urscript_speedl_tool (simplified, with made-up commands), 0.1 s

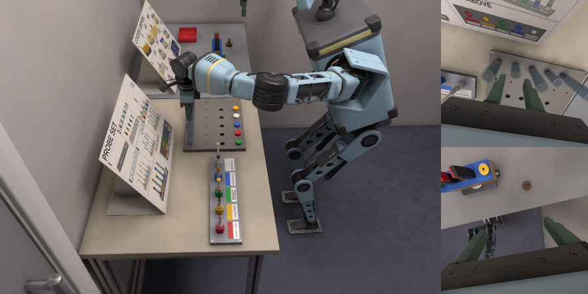R 109 717 1680, 0 100 0, -2 0 100, 110. L -117 824 1005, 0 100 0, -2 0 100, 35. Base. Camera 935, 0 70 71, 100 0 0

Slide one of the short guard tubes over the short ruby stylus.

right: speedl(in_tool([0.000, 0.000, 0.000, 0.00, 0.00, 0.00]), a=5)
right: rq_move(0)
left: speedl(in_tool([-0.002, 0.004, 0.059, 0.00, 0.00, 0.00]), a=5)
left: rq_move(174)
set_base([0.000, 0.000, 0.00])
